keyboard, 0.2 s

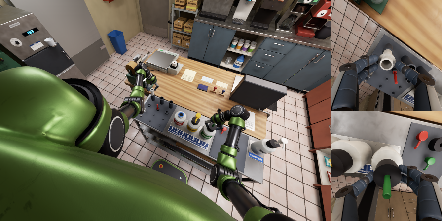R 337 753 306, 1 100 -1, 98 -1 -21, 50, tips 0 -34 145, 12 33 146, -12 34 147. L -127 780 683, -6 100 0, 100 6 3, 37, tips 0 28 145, 12 -27 147, -12 -27 147. Base. Camera 933, 0 86 51, 100 0 0

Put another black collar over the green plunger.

R> f4 s1 x15
